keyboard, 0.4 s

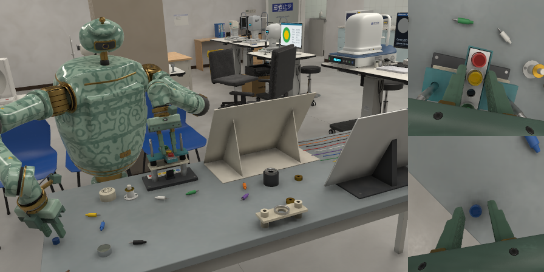R -457 567 855, 8 94 33, 98 -1 -21, 34. L -155 470 1173, 11 94 -33, -94 -1 -34, 29. Base. Camera 603, -2 34 94, 100 7 0

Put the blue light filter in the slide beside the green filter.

R> f12 w1 x33 L> a1 r20 w5
